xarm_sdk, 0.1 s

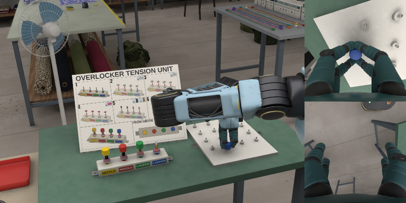R 361 -308 279, 0 0 -100, 0 100 0, 112, tips 19 -66 131, 19 66 131, -19 66 131, -19 -66 131. L 364 288 43, 0 0 -100, 100 3 0, 0, tips 19 4 131, 19 -7 131, -19 -4 130, -19 7 130. Base. Camera -801 492 770, 90 5 -42, 3 -100 -5
right.set_servo_cartesian([360.8, -307.6, 279.0, 179.9, -0.1, 180.0])
right.set_gripper_position(850)
right.move_thumb(18.6, -65.9, 131.2)
right.move_index(18.6, 65.7, 131.2)
right.move_middle(-18.6, 65.7, 131.2)
right.move_ring(-18.6, -65.7, 131.2)
left.set_servo_cartesian([363.9, 288.3, 42.8, 179.9, -0.1, 91.6])
left.set_gripper_position(0)
left.move_thumb(19.0, 4.4, 130.7)
left.move_index(18.6, -6.8, 130.9)
left.move_middle(-18.6, -4.3, 130.3)
left.move_ring(-18.6, 7.3, 130.0)
base.move(0.0, 0.0, 0.0)

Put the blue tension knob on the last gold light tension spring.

right.set_servo_cartesian([360.5, -307.6, 279.1, 179.9, -0.1, 180.0])
left.set_servo_cartesian([361.1, 310.0, 77.5, 180.0, 0.0, 93.7])
left.move_thumb(18.7, -4.5, 126.7)
left.move_index(18.6, 6.3, 124.5)
left.move_middle(-18.6, 7.1, 124.8)
left.move_ring(-18.6, -3.0, 124.9)
base.move(-0.1, 0.1, 0.0)
